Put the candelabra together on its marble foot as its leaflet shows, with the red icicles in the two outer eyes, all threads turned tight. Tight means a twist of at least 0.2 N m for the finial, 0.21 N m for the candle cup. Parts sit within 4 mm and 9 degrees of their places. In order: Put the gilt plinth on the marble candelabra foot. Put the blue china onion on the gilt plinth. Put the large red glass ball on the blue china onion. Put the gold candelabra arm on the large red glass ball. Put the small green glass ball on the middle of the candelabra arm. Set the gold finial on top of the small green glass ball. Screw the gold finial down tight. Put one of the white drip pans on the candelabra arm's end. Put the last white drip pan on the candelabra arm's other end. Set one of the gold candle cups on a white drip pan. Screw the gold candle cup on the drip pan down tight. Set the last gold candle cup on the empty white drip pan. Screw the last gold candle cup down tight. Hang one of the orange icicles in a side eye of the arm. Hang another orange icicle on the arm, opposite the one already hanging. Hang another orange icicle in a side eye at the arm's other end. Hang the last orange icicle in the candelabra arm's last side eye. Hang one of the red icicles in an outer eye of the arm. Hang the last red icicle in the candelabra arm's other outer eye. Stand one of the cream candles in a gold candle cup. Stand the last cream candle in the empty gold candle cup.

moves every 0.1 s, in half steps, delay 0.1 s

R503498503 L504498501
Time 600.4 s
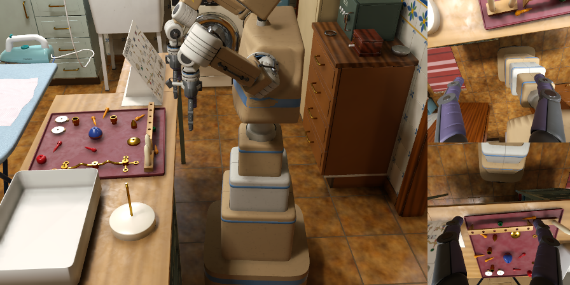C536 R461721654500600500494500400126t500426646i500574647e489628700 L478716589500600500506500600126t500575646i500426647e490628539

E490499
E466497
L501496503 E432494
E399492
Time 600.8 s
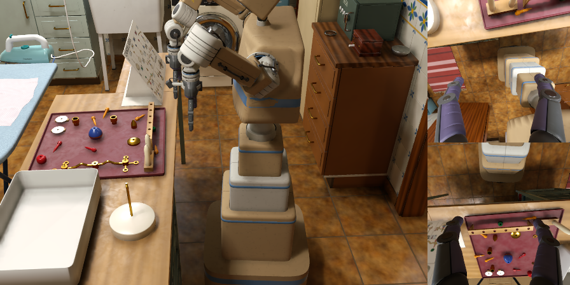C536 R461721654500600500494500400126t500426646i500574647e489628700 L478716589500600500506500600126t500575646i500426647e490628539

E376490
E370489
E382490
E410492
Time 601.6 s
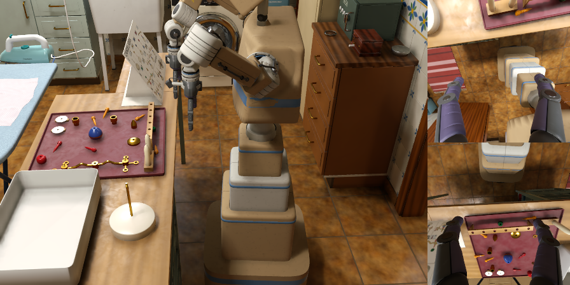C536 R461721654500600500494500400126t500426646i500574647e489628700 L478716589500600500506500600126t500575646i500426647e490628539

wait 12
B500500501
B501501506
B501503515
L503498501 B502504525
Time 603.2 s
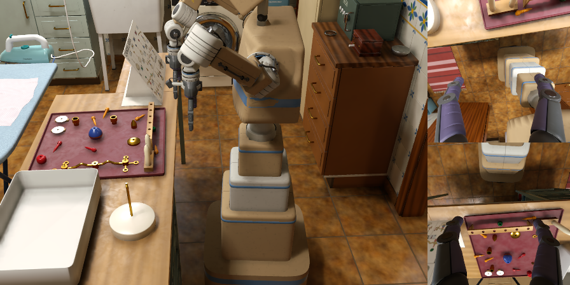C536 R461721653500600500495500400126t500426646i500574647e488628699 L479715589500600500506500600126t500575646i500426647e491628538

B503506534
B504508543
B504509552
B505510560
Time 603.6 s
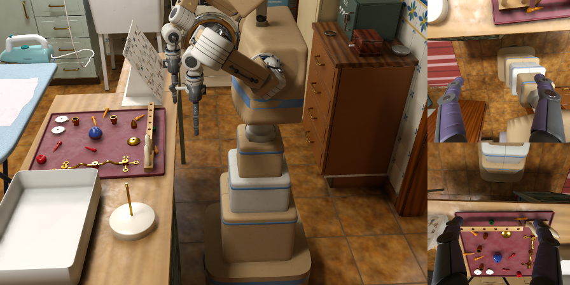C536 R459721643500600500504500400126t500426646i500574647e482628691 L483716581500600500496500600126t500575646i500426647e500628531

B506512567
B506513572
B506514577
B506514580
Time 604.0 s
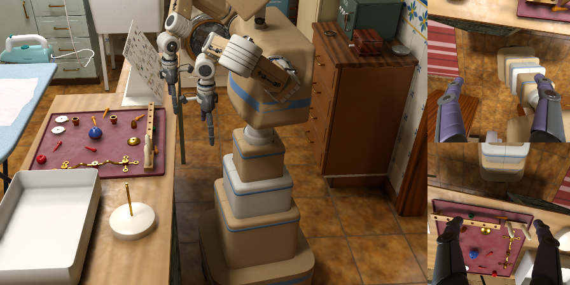C536 R458721622500600500523500403126t500426646i500574647e472628673 L493716565500600500478500597126t500575646i500426647e519628519

B506515584
B506515583
B507515585
B507515583
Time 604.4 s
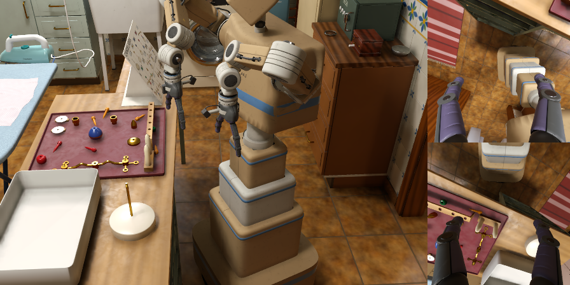C536 R464721592500600500548500412126t500426646i500574647e463628642 L513716546500600500452500588126t500575646i500426647e554628509

B507515582
B506514578
B505513573
B505512570
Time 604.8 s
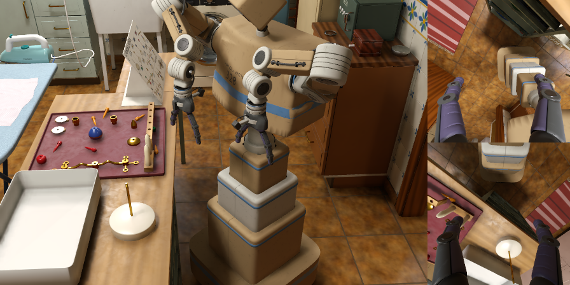C536 R476721568500600500567500426126t500426646i500574647e463628617 L534716535500600500433500574126t500575646i500426647e581628508

B505511562
B505510555
B504508547
B503506539
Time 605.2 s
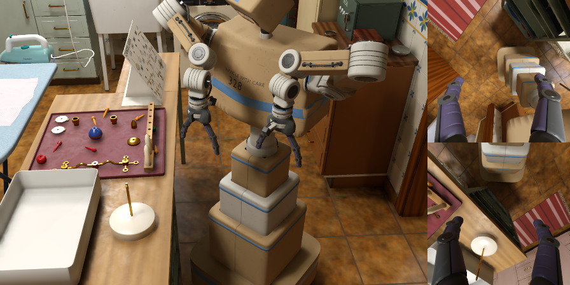C536 R486721554500600500578500437126t500426646i500574647e465628603 L549716530500600500422500563126t500575646i500426647e597628511

B503505530
B502504520
B501502509
hold
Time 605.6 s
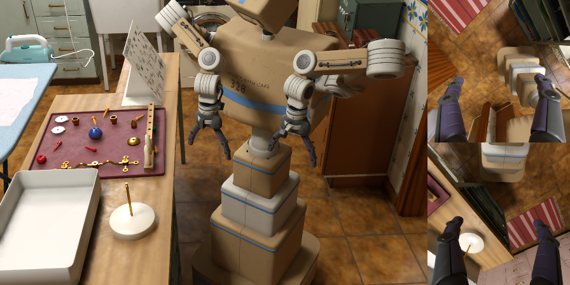C536 R494721546500600500583500445126t500426646i500574647e468628592 L558716529500600500417500555126t500575646i500426647e608627514

hold
hold
hold
E499500
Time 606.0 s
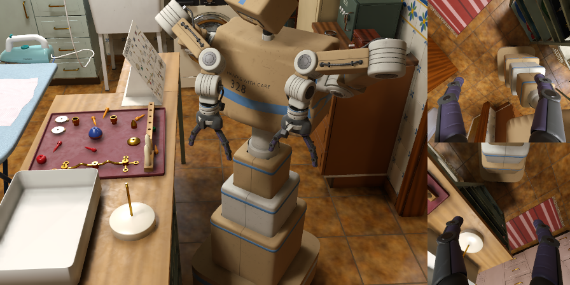C536 R494721546500600500583500445126t500426646i500574647e468628592 L558716529500600500417500555126t500575646i500426647e608628514

E487497
E462490
E433482
E417478
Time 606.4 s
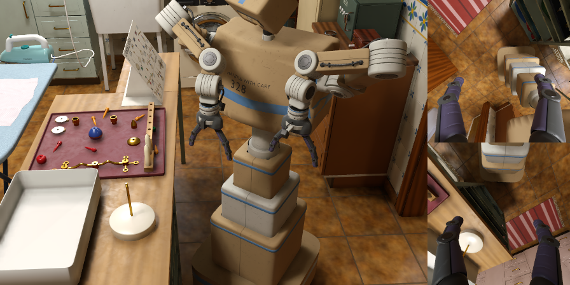C536 R494721546500600500583500445126t500426646i500574647e468628592 L558716528500600500417500555126t500575646i500426647e608628514

E422479
E448486
hold
hold
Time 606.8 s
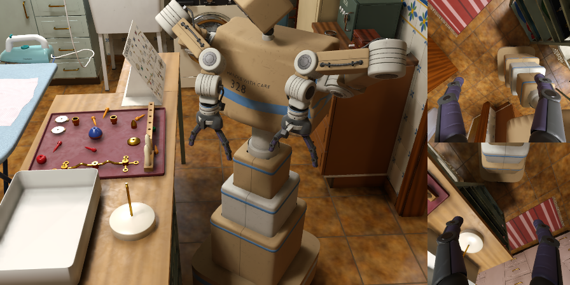C536 R494721546500600500583500445126t500426646i500574647e468628593 L558716529500600500417500555126t500575646i500426647e608628514

hold
hold
hold
hold
R481494512498492502500t500506500i500493500
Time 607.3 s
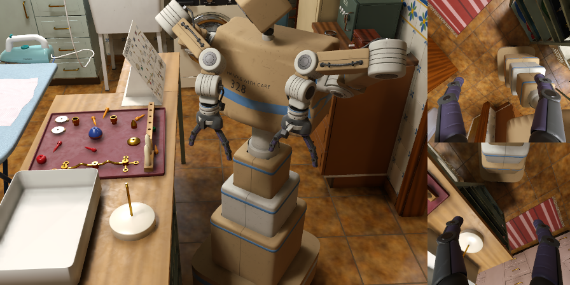C536 R494721546500600500583500445126t500426646i500574647e468628593 L558716529500600500417500555126t500575646i500426647e608628514

R459490522496484501500t500512500i500488500
R431486535495474503500i500489500
R410486547493466503500t500510499i500490499
R400488559491460504500t500507500i500489500e428474571
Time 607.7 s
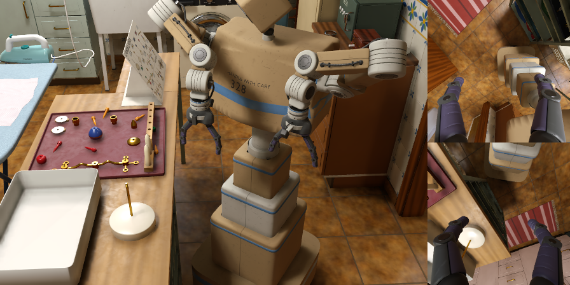C536 R481719552498600496592500460106t500438646i500561647e458624600 L558716529500600500417500555126t500575646i500426647e608628514

R396494566491456504500t500506500i500489500e426478580
R399500573491454502500t500505500i500488500e412498586
R404506576489454502500t500506500i500489498e397524593
R409514583489456502500t500507500i500489494e391548602
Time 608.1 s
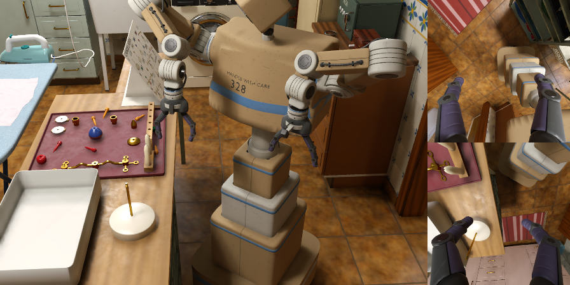C536 R460719566500599488600499491085t500446646i500547646e439624619 L558716529500600500417500555126t500575646i500426647e608628514

R416522589490456500500t500508500i500495497e393572610
R423530594490456500500t500508499i500495494e409584620
R431536594490458500500t500508496i500497496e428594626
R437542597492458500500t500508492e450596630
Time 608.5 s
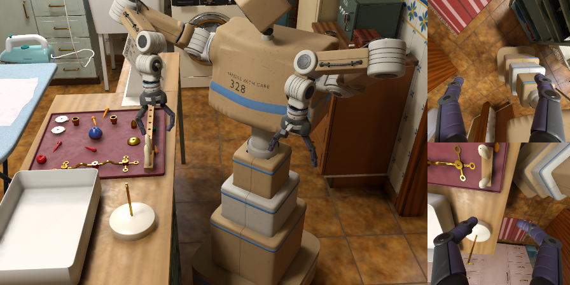C536 R445725582505598481598499520069t500454646i500540641e422635639 L558716529500600500417500555126t500575646i500426647e608628513

R439544595492462498500t500502501i500494498
R439546597492464498500t500507503i500487497
R441548596492466498500t500502497i500501500
R446552593493470496500t500505497i500498500
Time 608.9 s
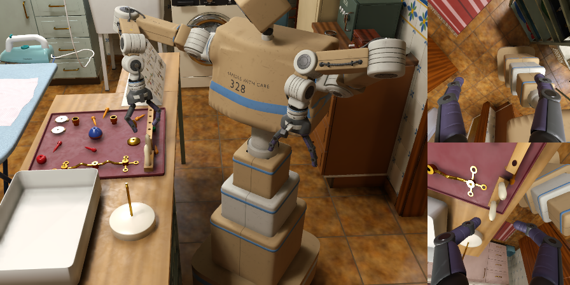C536 R431735604514596476588500548051t500463644i500530638e417662673 L558715529500600500417500555126t500575646i500426647e608628514

R445556595493474496500t500507496i500495499
R448556589495482497500t500499498i500503500e537562569 Le496500499
R453556586496486497500t500497498i500506501e534530554
R460548573498490498500t500495498e523508536
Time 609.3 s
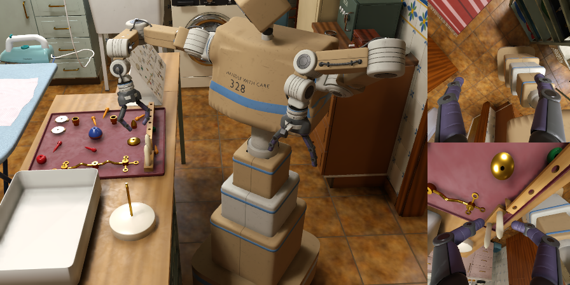C536 R422746620521594473580499560049t500465640i500531638e423676687 L558715529500600500417500555126t500575646i500426647e608628513

R468538555496492499500e515500524
R478528536i500502500e506494511
R484522529500496502500e505492507
R489518522500496500500
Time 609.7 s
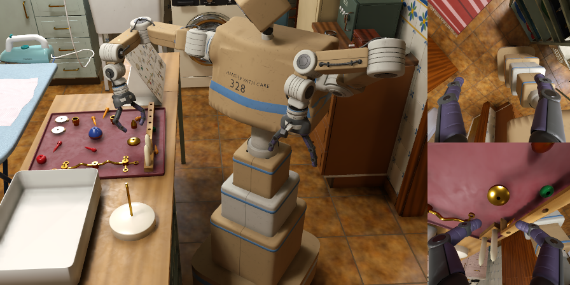C536 R415754631524593472577500564059t500462638i500538639e427677693 L558715529500600500417500555126t500575646i500426647e608628513

R492520521498496500500
R493522515
R498522512
R501510506500500500500
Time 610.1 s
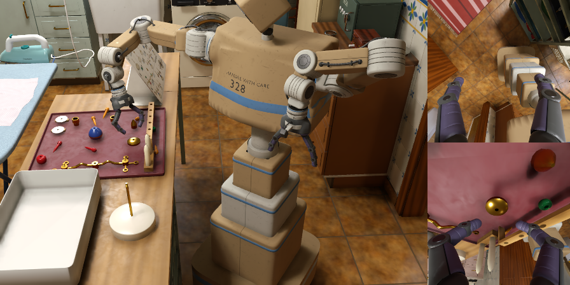C536 R413760635525593472575500566060t500462638i500538639e427676694 L558715529500600500417500555126t500575646i500426647e608628513

R502502502
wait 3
R502496500
R502494500
R504492499
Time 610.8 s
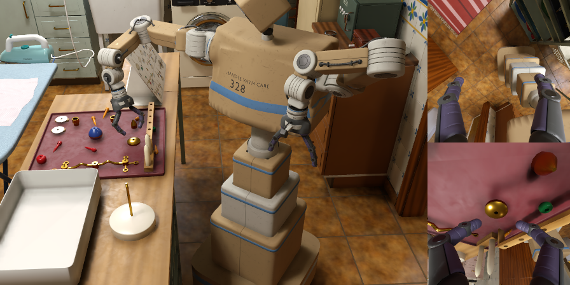C536 R413761635525593472575500566060t500462638i500538639e427676694 L558715529500600500417500555126t500575646i500426647e608628513

hold
hold
hold
R496510497
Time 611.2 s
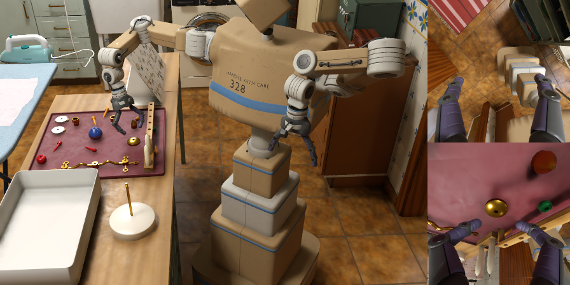C536 R413760635525593472575500566060t500462638i500538639e427676694 L558715529500600500417500555126t500575646i500426647e608628513

R493524494
R493532494
R499530496
R503522495
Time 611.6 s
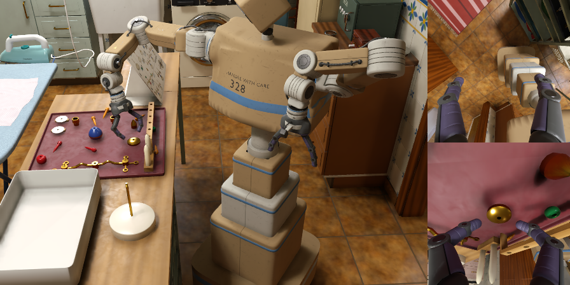C536 R412766633525593472575499566060t500462638i500538639e425676691 L558715529500600500417500555126t500575646i500426647e608628513

R505514497
R504506499
hold
hold
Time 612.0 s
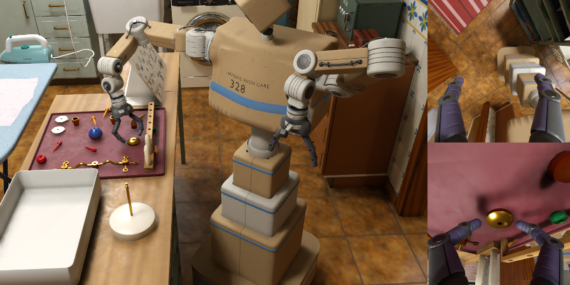C536 R412769633525593472575500566060t500462638i500538639e424676690 L558715529500600500417500555126t500575646i500426647e608628513

hold
R504498501
R504502499500498502500
R504506499
R502506500
R502504500
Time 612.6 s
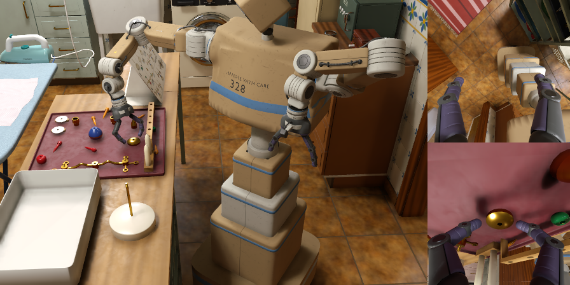C536 R412770633525593472575500567060t500462638i500538639e424676689 L558715529500600500417500555126t500575646i500426647e608628513

R502504500
hold
hold
hold
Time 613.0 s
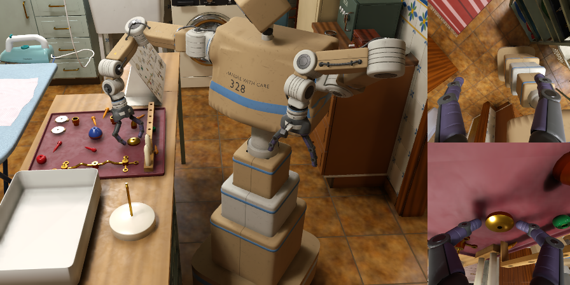C536 R412771633525593472575500567060t500462638i500538639e424676689 L558715529500600500417500555126t500575646i500426647e608628513

Rt500503495i500496495
R502496500500502500500t500503499i500496499
R502498500t500501499i500496494
R502500500t500502496i500496494
R502502500
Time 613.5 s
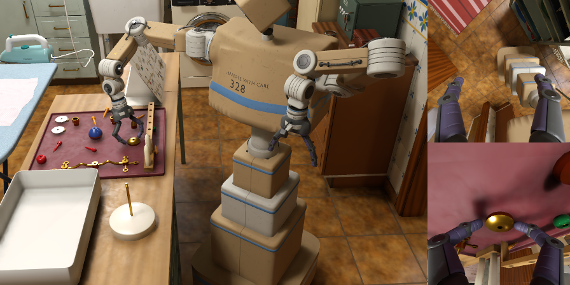C536 R412771633525593472575500566053t500464636i500533635e424676689 L558715529500600500417500555126t500575646i500426647e608628513

R504502501t500503495i500497497
R504502501t500503497i500496499
Ri500495500
Rt500503499i500500501
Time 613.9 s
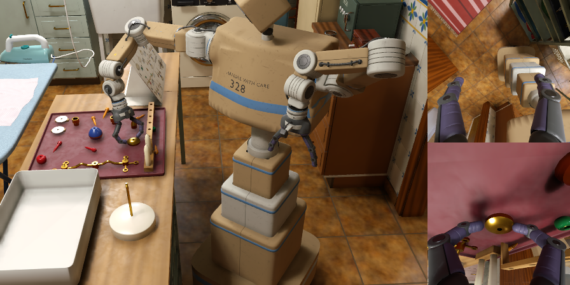C536 R412773633525593472575500566044t500468630i500529630e423676688 L558715529500600500417500555126t500575646i500426647e608628513

Rt500503500i500502500
Rt500501501i500497499
R502496500t500505499i500488497
Rt500507497i500484494
R502494498t500504498i500489497
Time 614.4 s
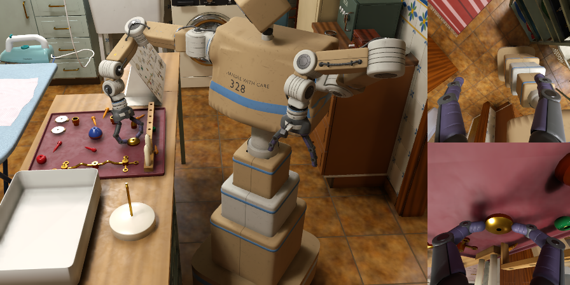C536 R412772633525593472575500566038t500471630i500526630e424676688 L558715529500600500417500555126t500575646i500426647e608628513

R502478500t500501500i500496499
R503456496t500501501i500499501
R502438472500504500500t500503501i500498501
R502442460500506500500t500504501i500498502
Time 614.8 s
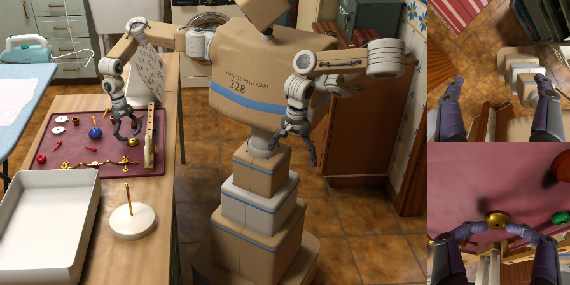C536 R412767632524593472575500566027t500475629i500518628e425676690 L558715529500600500417500555126t500575646i500426647e608628513

R502468472t500505501i500498502
R502490492t500505501i500497502
Rt500505500i500496501
Rt500504500i500496500
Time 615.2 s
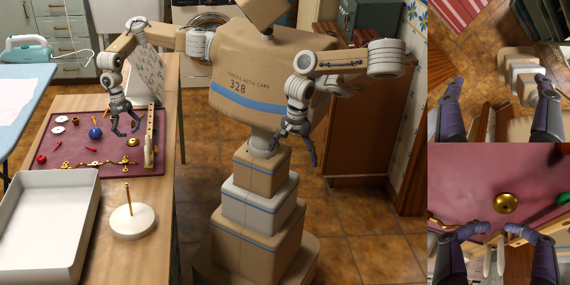C536 R412761627524593471577500564020t500480630i500516630e424675689 L558716529500600500417500555126t500575646i500426647e608628513

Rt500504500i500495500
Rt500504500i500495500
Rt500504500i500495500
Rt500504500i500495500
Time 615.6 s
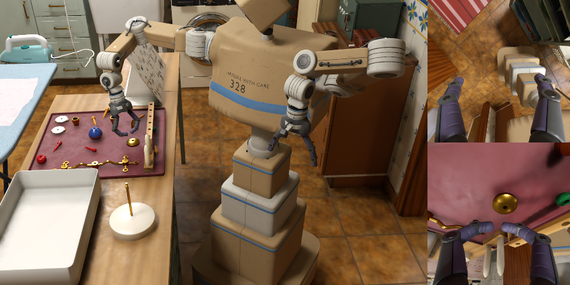C536 R412761627524593471577500564009t500485630i500511630e424675689 L558715529500600500417500555126t500575646i500426647e608628513

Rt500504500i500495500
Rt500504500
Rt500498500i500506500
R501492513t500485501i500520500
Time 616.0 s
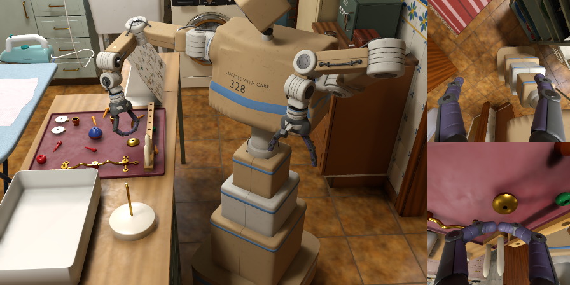C536 R412761627524593471577500564000t500489630i500505630e424675689 L558715529500600500417500555126t500575646i500426647e608628513

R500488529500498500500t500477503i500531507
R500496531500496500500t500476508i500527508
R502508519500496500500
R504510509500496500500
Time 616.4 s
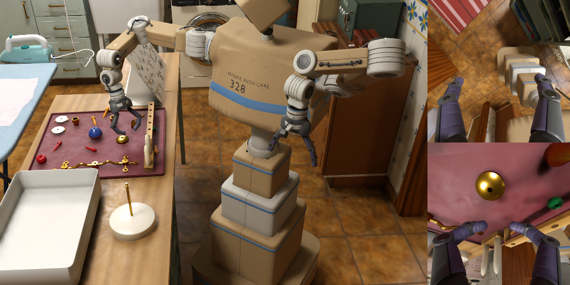C536 R412760631524593471576500565045t500469634i500531636e425676691 L558715529500600500417500555126t500575646i500426647e608628513

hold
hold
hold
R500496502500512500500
